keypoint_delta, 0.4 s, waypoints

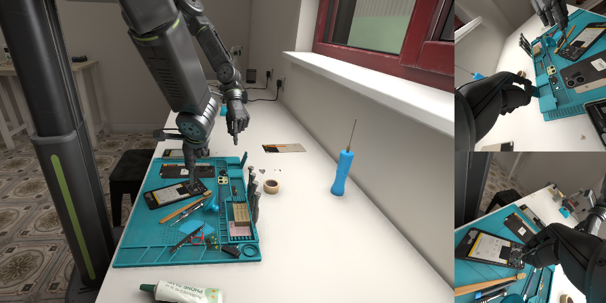R -88 337 572, -3 100 1, -16 -2 99, 2, tips 12 31 105, 20 45 106, 5 48 105, -8 35 52, -18 34 47. L 26 338 781, -6 100 -1, -38 -1 92, 0, tips 28 -65 79, 24 -89 104, 5 -33 54, -8 -32 49, -18 -31 46. Base. Camera 1180, 1 45 89, 100 -2 0

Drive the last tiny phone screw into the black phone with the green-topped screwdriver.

R500498500499499505501500496t501504499i500498499m500499500r500500500l500500500 L500500500500500500500500500t500500500i500497498m500500500r500500500l500500500 B500500500
